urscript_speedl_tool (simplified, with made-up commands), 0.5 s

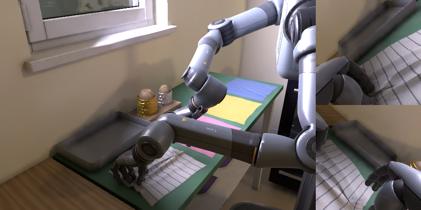R 55 492 754, 0 100 0, -83 0 56, 64, tips 17 6 124, 27 87 125, 6 87 124, -16 87 121. L -84 547 623, 0 100 1, 77 0 -64, 12, tips 19 -33 123, 25 -62 124, 6 -61 124, -16 -83 121. Base. Camera 1344, -1 43 90, 100 3 0

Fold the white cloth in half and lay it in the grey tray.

right: speedl(in_tool([0.000, 0.000, 0.000, 0.00, 0.00, 0.00]), a=5)
right: rq_move(86)
right: set_thumb([0.000, 0.000, 0.000])
right: set_index([0.000, 0.000, 0.000])
right: set_middle([0.000, 0.000, 0.000])
right: set_ring([0.000, 0.000, 0.000])
left: speedl(in_tool([0.000, 0.000, -0.003, 0.00, 0.00, 0.00]), a=5)
left: rq_move(246)
left: set_thumb([-0.001, -0.008, 0.000])
left: set_index([-0.001, -0.001, -0.001])
left: set_middle([0.000, 0.011, 0.001])
left: set_ring([0.001, 0.015, 0.000])
set_base([0.000, 0.000, 0.000])
